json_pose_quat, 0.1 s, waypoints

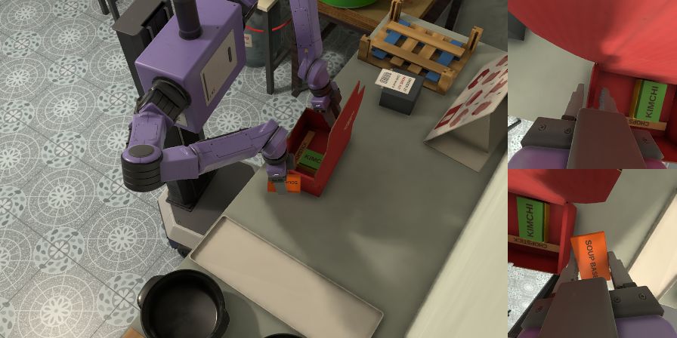R 428 -204 123, 13 5 -99, 38 -93 0, 56. L 470 104 78, 41 0 -91, -2 -100 -1, 32. Base. Camera 778 -924 1387, -29 48 -83, 89 45 -6
{"right": {"position": [0.428, -0.204, 0.123], "rotation": [0.010, -0.979, -0.191, -0.067], "gripper": 0.056}, "left": {"position": [0.470, 0.104, 0.078], "rotation": [0.001, -0.978, 0.010, -0.209], "gripper": 0.032}, "base": [0.000, 0.000, 0.000]}

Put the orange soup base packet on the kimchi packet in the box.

{"right": {"position": [0.441, -0.142, 0.122], "rotation": [0.005, -0.992, -0.105, -0.072], "gripper": 0.055}, "left": {"rotation": [0.004, -0.978, 0.012, -0.208]}, "base": [0.000, 0.000, -0.001]}
